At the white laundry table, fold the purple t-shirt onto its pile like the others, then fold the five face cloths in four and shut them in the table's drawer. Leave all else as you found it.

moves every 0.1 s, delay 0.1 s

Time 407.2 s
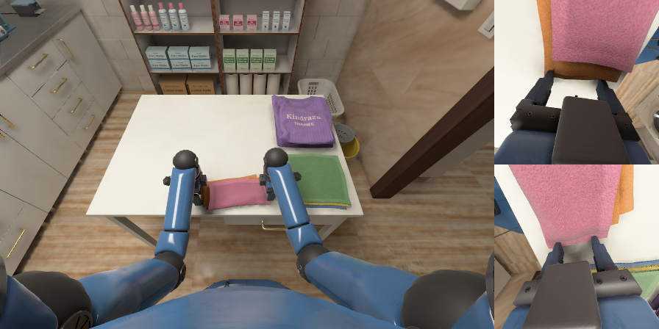C555 R526698353500600500495500600056e547652277 L453699353500600501504501400084e449654274 E500555

L490501500
L489501500
L489501500
L489501501
L489501501
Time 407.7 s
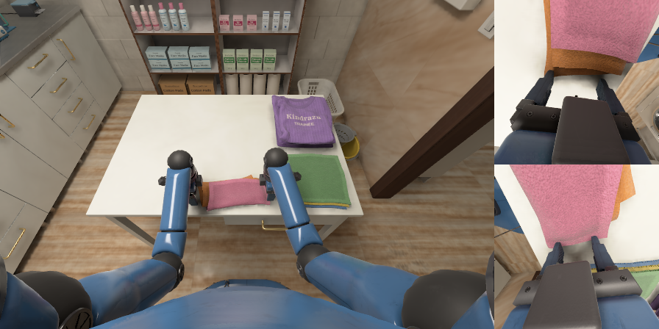C555 R526698353500600500495500600056e547652277 L448699353500600501504501400084e448654274 E500555

L489501500
L489501500
L491501500
L494500500
L496500500
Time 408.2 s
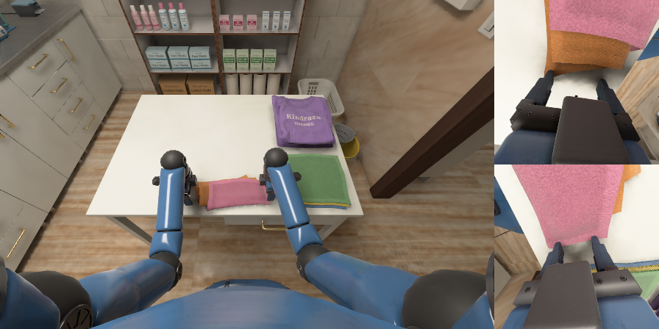C555 R526698353500600500495500600056e547652277 L443699353500600501504501400084e446654274 E500555

hold
L499501500499500500500
L499501500
hold
L500500500500500500495
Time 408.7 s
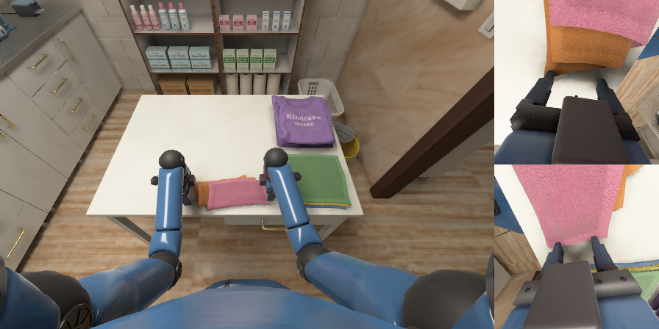C555 R526698353500600500495500600056e547652277 L442699353501600500504500400084e446654274 E500555

L500497500
L500494500499499500486
L500491500
L501490500500500501470
L505492497
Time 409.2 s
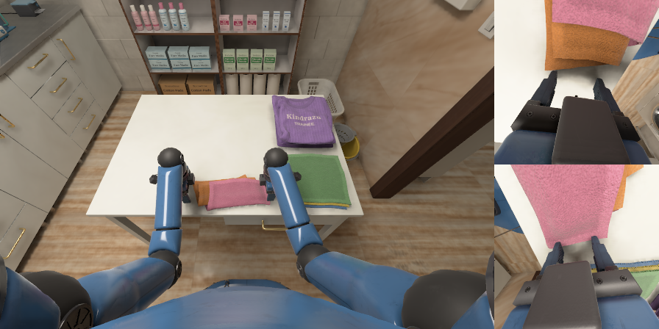C555 R526698353500600500495500600056e547652277 L443695353500600500504500400058e446654275 E500555

L508495494500500500475
L512497490500499500500
L516497487500498500472
L517497485
L517498485500499499488
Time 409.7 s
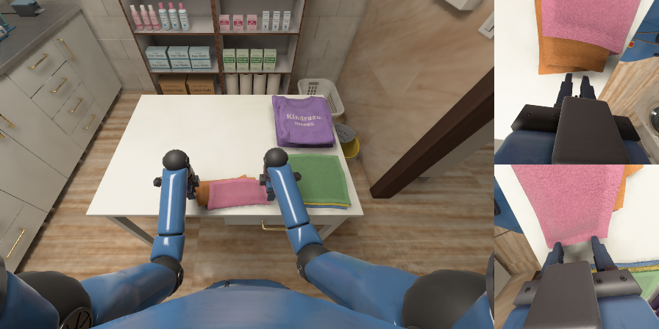C555 R526698353500600500495500600056e547652277 L450693347500600500506500400013e448655269 E500555

L513499489500499499500
L509500493500499500500
L505502497
L502505499
L501508500
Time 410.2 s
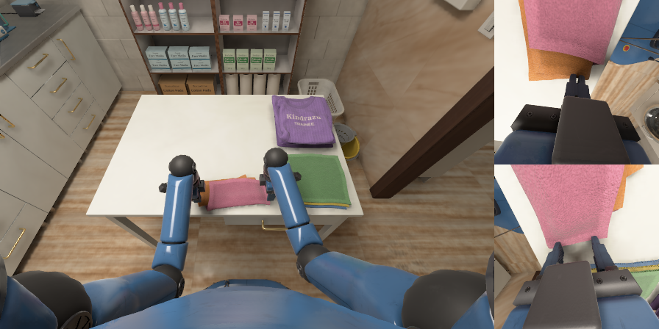C555 R526698353500600500495500600056e547652277 L454694343500600501508501400004e449656266 E500555

L501510500
L500509499
L500506500
L500504500
L500502500
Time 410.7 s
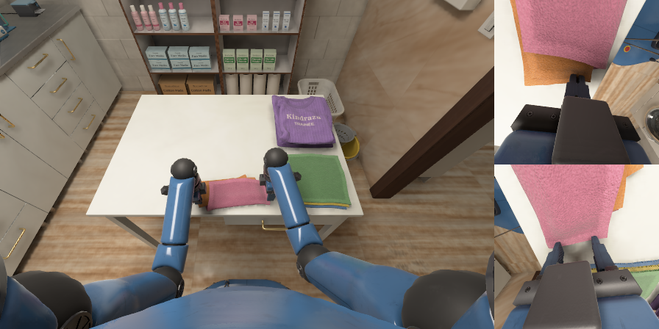C555 R526698353500600500495500600056e547652277 L454698343500600501507501400004e449656265 E500555

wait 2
L498502500
L496502500
L493501500
L491501500
L488501500
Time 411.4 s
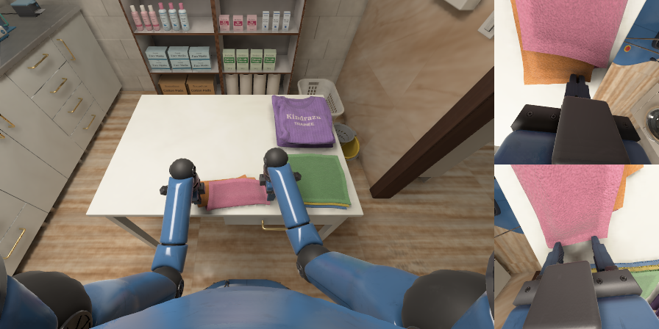C555 R526698353500600500495500600056e547652277 L452698343501600501507501400004e448656265 E500555

L486501500
L485501500
L485501500
L485501500
L485501500
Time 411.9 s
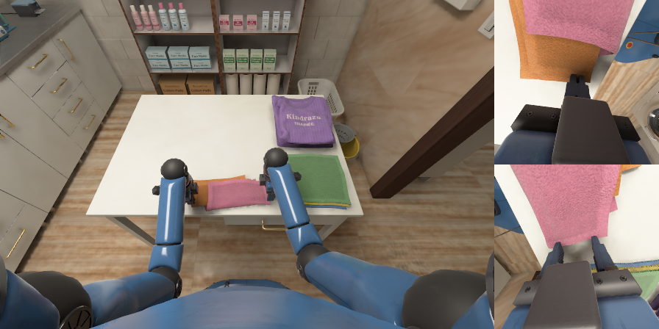C555 R526698353500600500495500600056e547652277 L445698343501600501507501400004e447656265 E500555

L487501500
L489501500
L492501500
L494501500
hold
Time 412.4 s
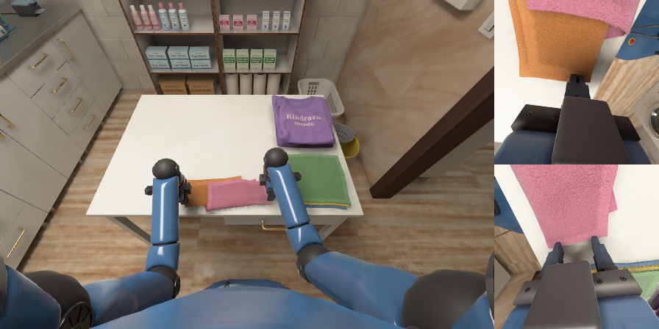C555 R526698353500600500495500600056e547652277 L440698344501600501507501400004e446656265 E500555

hold
hold
L498501500
L496501501
L493501501
L490501500
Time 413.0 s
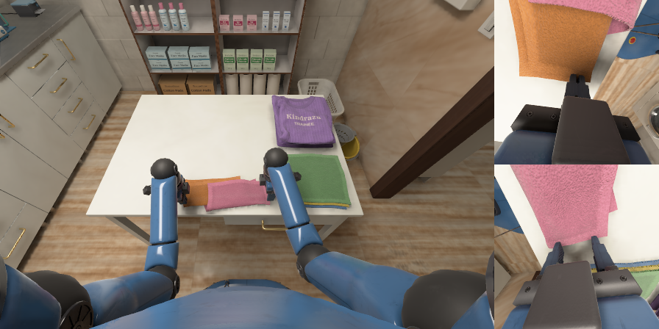C555 R526698353500600500495500600056e547652277 L438698344501600501507501400004e446656266 E500555

L487501500
L485501501
L483501501
L481501501
L479501501
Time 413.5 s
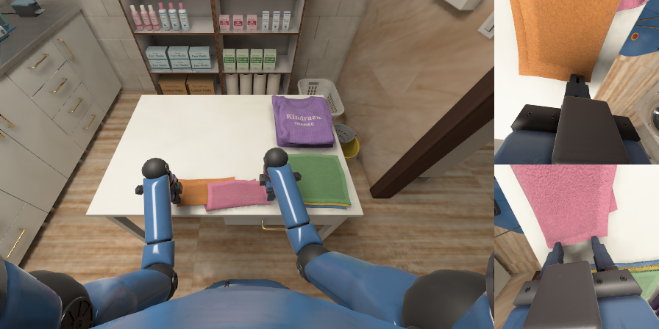C555 R526698353500600500495500600056e547652277 L430698344501600501507501400004e444656267 E500555

L477500501499501501500
L476500501
L475501501
L475501501
L475501501501501500500
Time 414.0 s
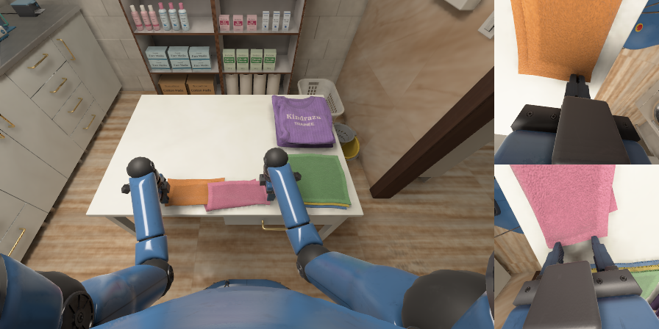C555 R526698353500600500495500600056e547652277 L417698345500600500506500400004e441655270 E500555

L475501501
L475501501
L475500502
L475501502
L476501501
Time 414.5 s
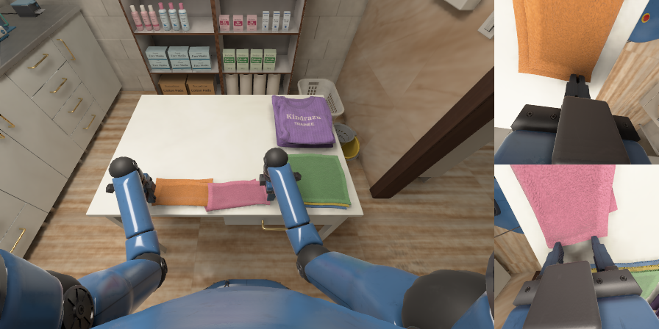C555 R526698353500600500495500600056e547652277 L404698346501600501506501400004e436653274 E500555

L478500501500501501500
L480501501
L481501501
L482500501
L485501501
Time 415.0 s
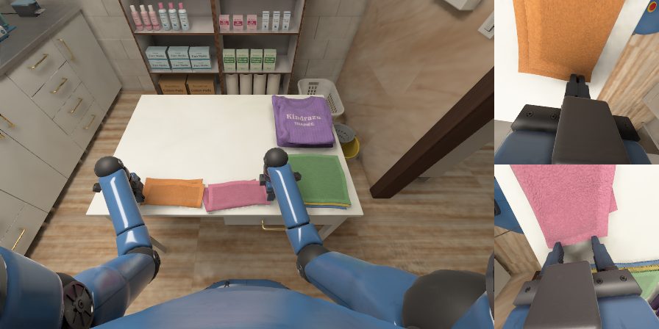C555 R526698353500600500495500600056e547652277 L393698346500600501505501400004e431652277 E500555

L488501501
L490501500
L493501500
L495501501
hold
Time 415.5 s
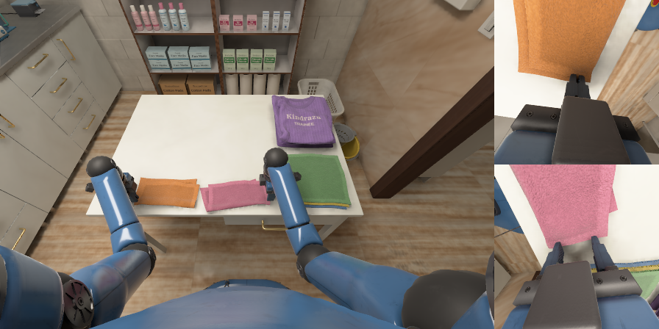C555 R526698353500600500495500600056e547652277 L388698347500600501505501400004e429651279 E500555

hold
hold
R500498500 L500498500
R500495500 L500494500
R500491500 L500491500
R501488499 L500488500500501500505
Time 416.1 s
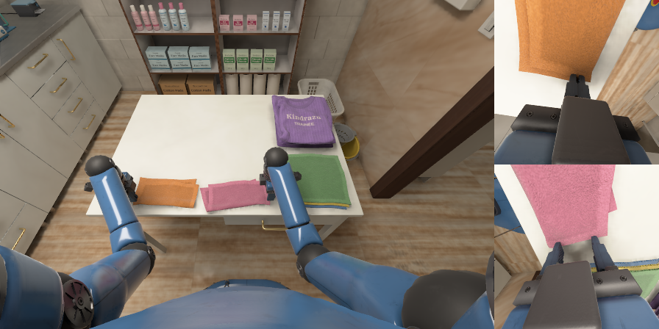C555 R526697352500600500495500600056e547652277 L388696347500600501505501400004e429650279 E500555

R505485497502500499500 L500485498502501500500
R509483495505500500500 L499483494505500500513
R515481491508501500500 L498481490508500500500
R521479489511502500500 L497479488510501500509
R523479488512501500500 L496479487511501500500
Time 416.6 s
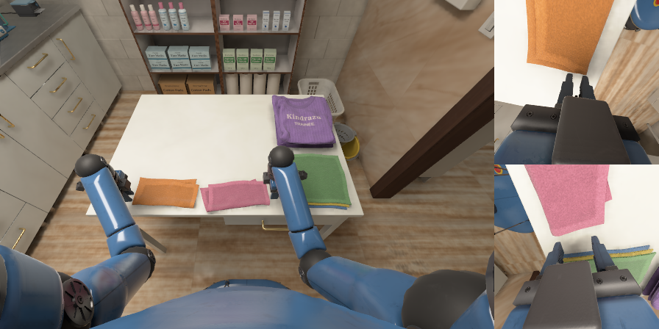C555 R531687349500600509496491599056e550655269 L387687344500600510504510401023e430652273 E500555

R521481488511501500500 L497481488511501500504
R517486491509501500500 L498486491509501500500
R512491494506501500500 L498491494506500500500
R506496498 L498496497503500500500
hold
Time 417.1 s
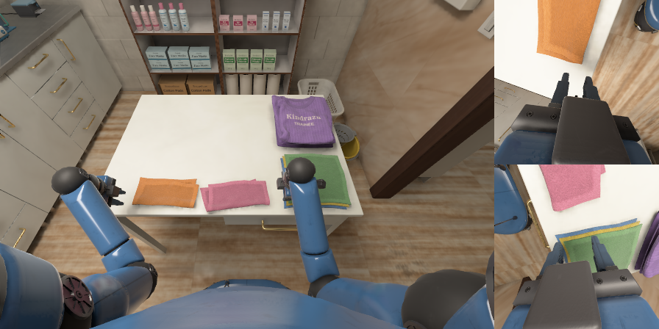C555 R540679345500597526497474597056e553657259 L386679339500597526503526403030e432655267 E500555

R500501500500500500500
hold
hold
R498499501 L506499502
R496500504499500500497 L513499505
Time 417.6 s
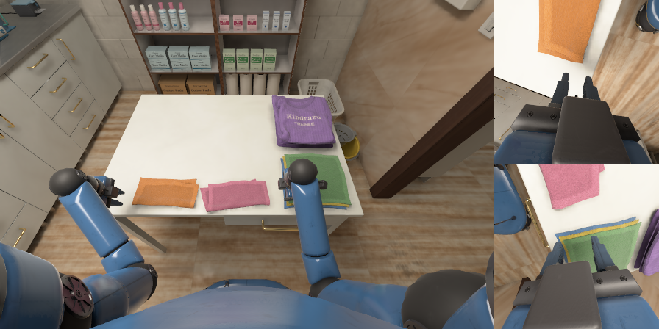C555 R541680345500597526498474597056e553657259 L386679339500597526502526403030e432655267 E500555

R494501507499499500500 L522499508500499500500
R491501510499499499500 L530500511
R488500512498499499500 L538499515499499499500
R486500513497498500493 L544498517499498499500
R485500515497498500500 L548499518
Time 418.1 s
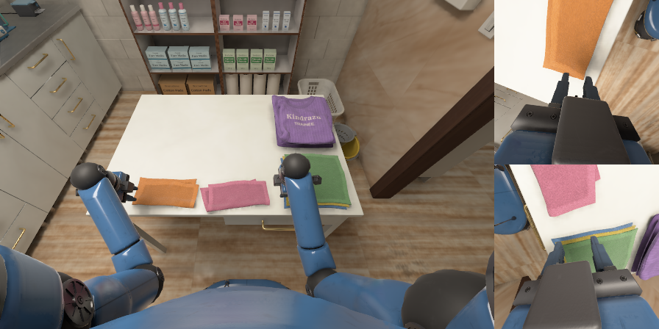C555 R536680350501597523496477597047e551656266 L402679345500597525504525403030e438655267 E500555

R484501516498498500497 L550499519499499499500
R484501516498499500500 L549498518499499499500
R484501515497499500497 L547498517499499499500
R485501514497499500500 L542499516499499499500
R486501513497499500500 L538500514499499499500
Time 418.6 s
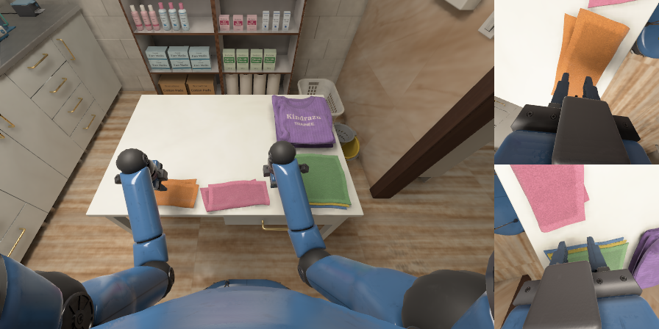C555 R527681358501598518493482598040e546652278 L428678354500597523507523403030e443655270 E500555

R488501512497500500500 L533501512498499500500
R488502512497500500496 L530502511497500500500
R487504512497500500500 L529504510496500499500
R487505512496500500500 L530506510495499499500
R487505512496500501500 L529508510494499499500
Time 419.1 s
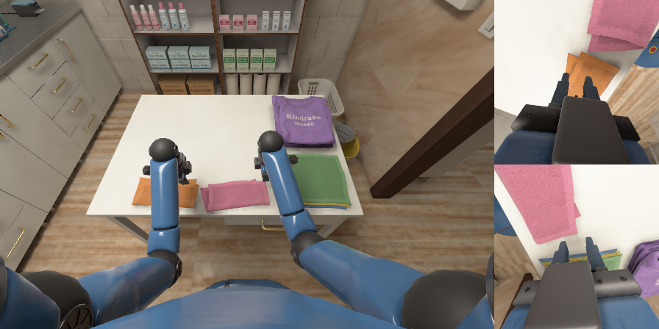C555 R520682365501599511492489599036e542647287 L446680360500598517508517402030e448653278 E500555

R488506513496500501496 L528509510494500500500
R488506512496500500500 L526509509494500500500
R489505510496500500500 L524508508494500500500
R490505509497500500500 L520508507494500499500
R492504507497500500500 L516507506495500499500
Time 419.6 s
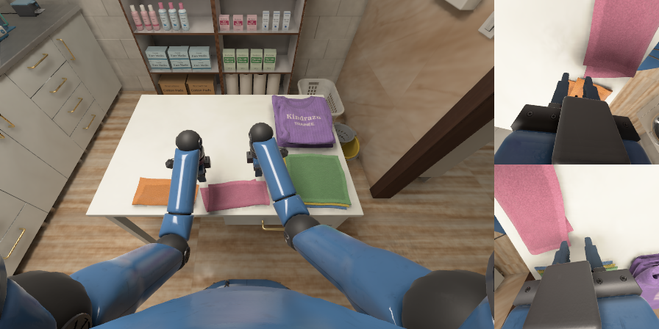C555 R514686372500600503493497600032e538641296 L461685365500600506509506401030e452649287 E500555

R494503505 L511504504496500500500
R496502503499500500497 L508503502
R498501501499500500497 L504501500499500500500
R500499500
hold
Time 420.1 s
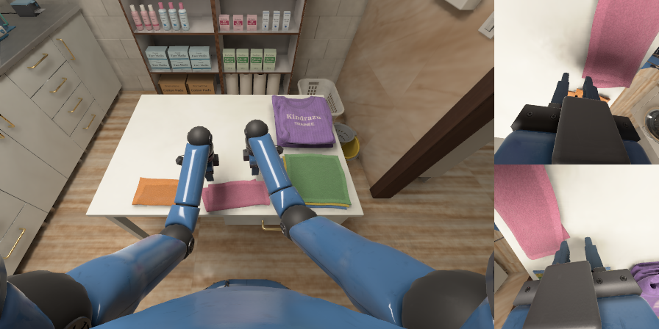C555 R511687374500600500493500600032e537639299 L465687367500600500509500400030e454647290 E500555

hold
hold
hold
R500502500 L500502500
R500504500 L500504501
R500506500 L500507501
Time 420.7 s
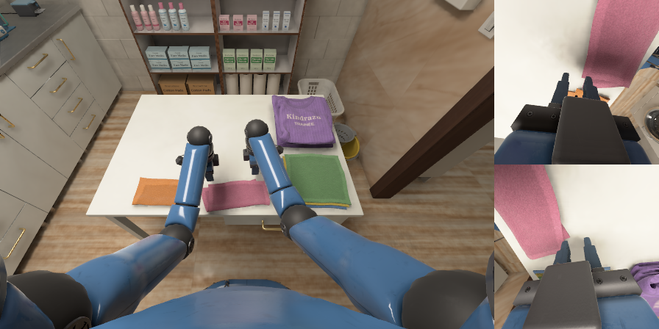C555 R511688374500600500493500600029e537639299 L465687367500600500509500400030e454647290 E500555

R500509499500501500500 L500509501
R500512499500502500500 L499511500
R500513499 L499512501
R500512500501501500500 L500513501
R500512500 L500512501
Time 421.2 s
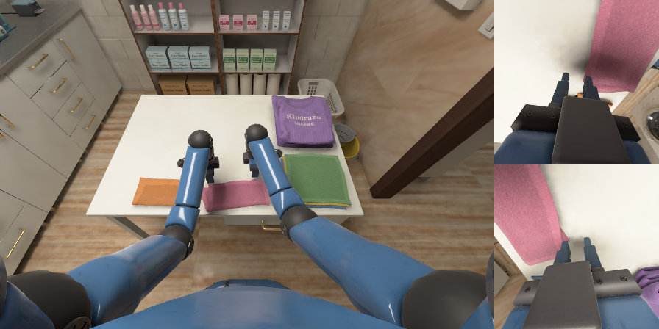C555 R511694374500600500494500600029e537640298 L465693367500600500509500400030e454648289 E500555

R500510499500501500500 L500511500
R500509499 L500509500
R500507500 L500506500
R500504500 L500504500
R500502500
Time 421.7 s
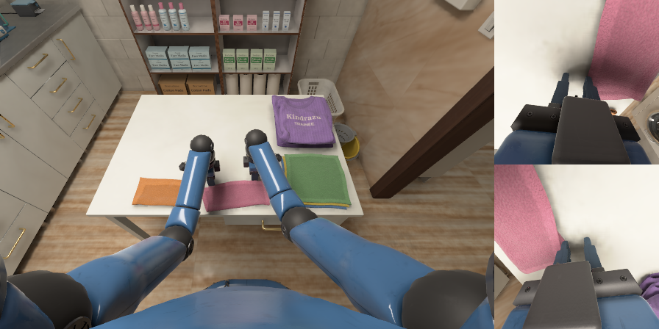C555 R511699374501600500496500600029e537640298 L465698368500600500509500400030e454648289 E500555

hold
hold
R501501500
R503501500
R506501500
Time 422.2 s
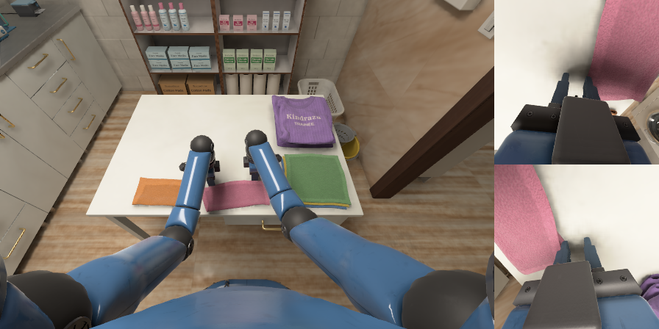C555 R512699374500600500496500600029e538640298 L465698368500600500509500400030e454648289 E500555

R508501500
R509501500
R510501500
R511501500
R511501500
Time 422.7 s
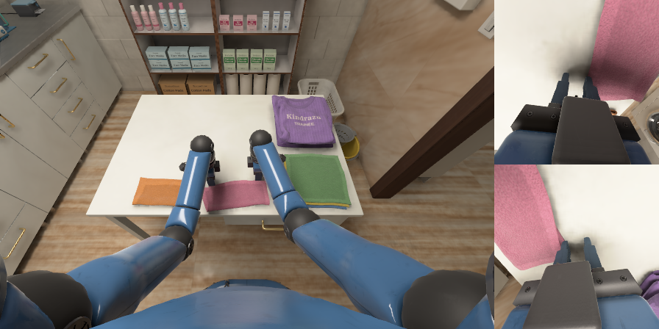C555 R516699374500600500496500600029e540641297 L465698368500600500509500400030e454648289 E500555

R511501500
R509501501
R507501501
R504500500
R502500500
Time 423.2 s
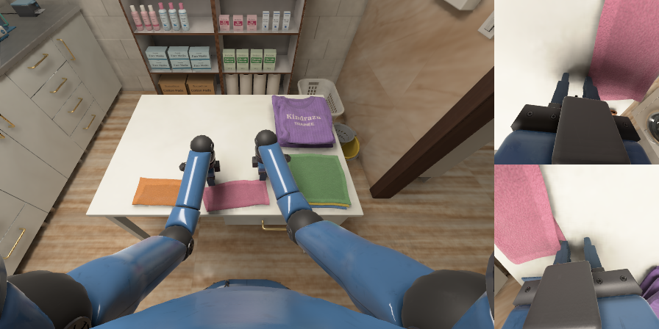C555 R520699374500600500496500600029e542642297 L465698368500600500509500400030e454648289 E500555

hold
hold
hold
R499497500 L499499500
R499495500 L500496500
R498494500 L500494500
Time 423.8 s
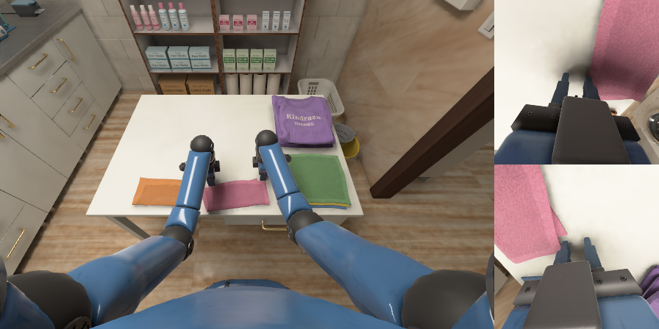C555 R520698374500600500496500600029e542642297 L465698368500600500509500400030e454648289 E500555

R497494500 L500494500
R495496500 L499496500
R492499500 L497498501
R488500500 L496500502
R486500500 L496500502
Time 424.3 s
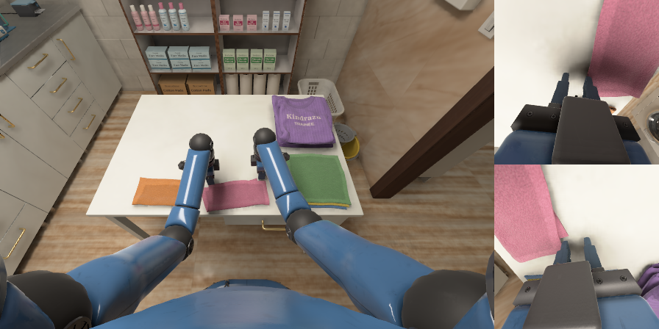C555 R517697374501600500496500600029e540641297 L464696368500600500509500400030e453648290 E500555

R487500499 L496500501
R490500499 L497501501
R495502499 L499503500
R498505499 L500505500
R499506500 L500506500
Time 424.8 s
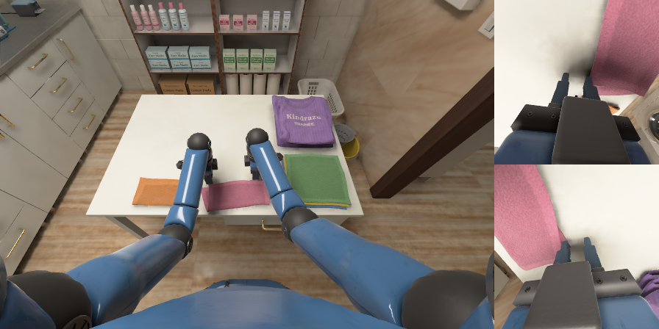C555 R512697374501600500496500600029e538640298 L463697369500600500509500400030e453647290 E500555

R500505500 L500505500
R500503500
hold
L500501500
hold
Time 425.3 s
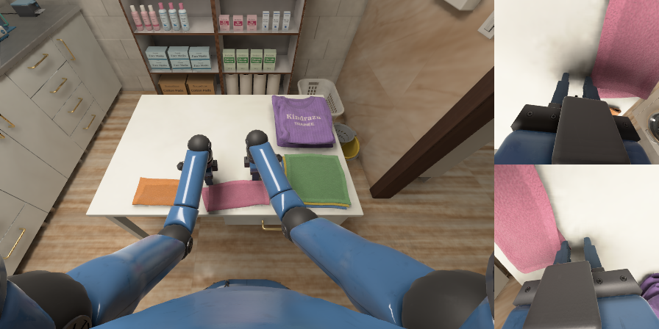C555 R512699374500600500496500600029e538640298 L463699369500600500509500400030e453648290 E500555

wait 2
R501502500
R503502500
R505502500
R507502500
R508502499
R509502499
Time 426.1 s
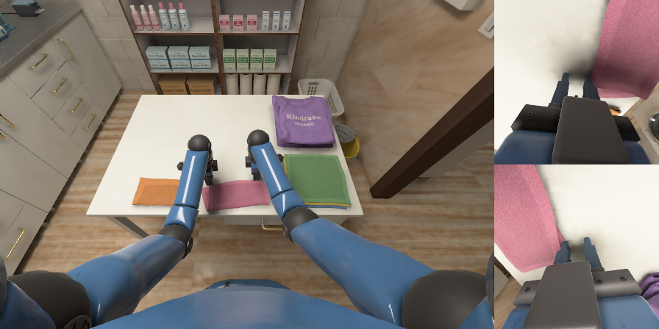C555 R514699374500600500496500600029e539640298 L463699369500600500509500400030e453648290 E500555

R510502500
R510502500
R509502500
R508502500
R506502500
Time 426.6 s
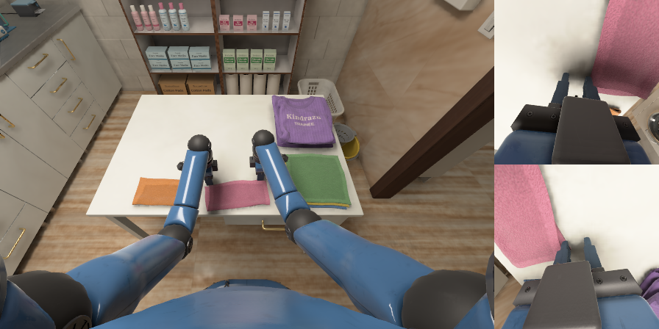C555 R518699374500600500496500600029e541641297 L463699369500600500509500400030e453648290 E500555

R504502500
R503502500
hold
hold
R503502500
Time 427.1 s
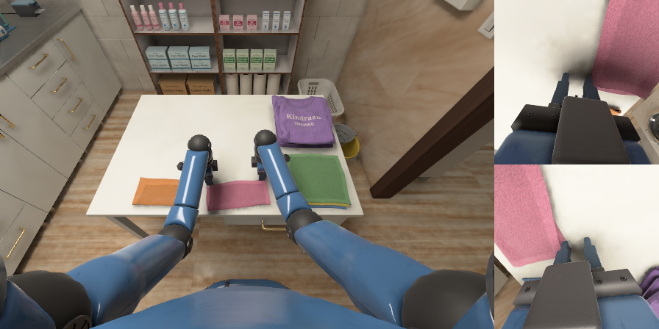C555 R519699374500600500496500600029e541641297 L463699369500600500509500400030e453648290 E500555

R505502500
R506502500
R505502500
hold
R502502500
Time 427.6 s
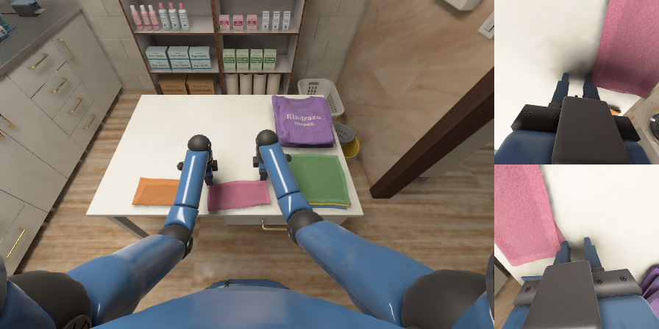C555 R521699374500600500496500600029e542642297 L463699369500600500509500400030e453648290 E500555

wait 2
R501499500 L500497500
R501496500 L500494500
R501493500 L500492500
R501490499500500500503 L500491500500500500497
R504487494502500500500 L498493498
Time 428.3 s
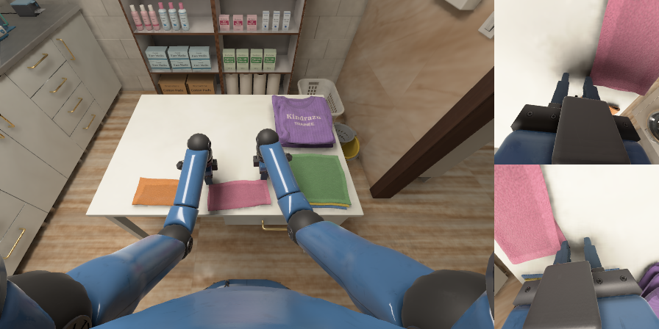C555 R521697374500600500496500600029e542642296 L463696368500600500509500400030e453647290 E500555

R509485488503500500505 L496495496500501500491
R515484480505501500500 L493496494500503500500
R520482473508501500500 L491496492500505500488
R524481468509501500500 L489497490500505500500
R526481465509501500505 L488497489501505500495
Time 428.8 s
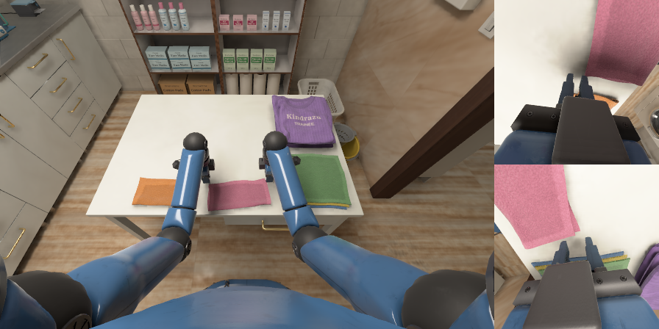C555 R529688364500599510497490599034e547651280 L459694366500600500504500400013e451649287 E500555

R525483466509500500500 L489498489500505500500
R522486470508500500500 L490498490500505500500
R517490478506501500500 L492499493
R511494485504501500500 L495499496500502500500
R506497493
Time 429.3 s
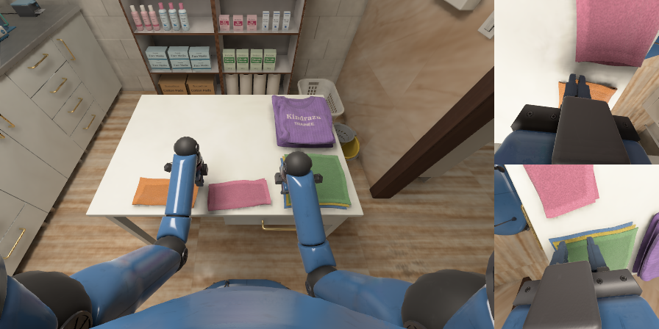C555 R540680348500597525498475597039e553657262 L454693361500600501496501400006e449651283 E500555

L499500499500500500504
L499500500500500500504
L500500500500500500504
hold
L500500500500500500497
